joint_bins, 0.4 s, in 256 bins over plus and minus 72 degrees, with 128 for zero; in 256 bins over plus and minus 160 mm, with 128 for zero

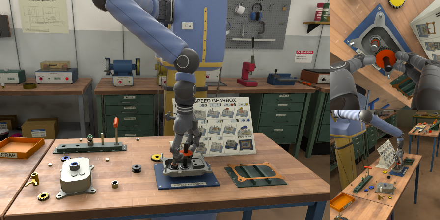R joints 95 24 -125 88 -56 11 13, 802 -131 97, -8 7 -99, -77 63 10, 45, tips 0 -34 160, 15 34 161, -15 33 161. Torso joints 914. Base. Camera 1659 -273 552, -95 6 -31, 6 100 2

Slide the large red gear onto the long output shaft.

124 126 126 126 131 123 133 51 128 128 128 128 128 128 128 128 128 129 128 128 128
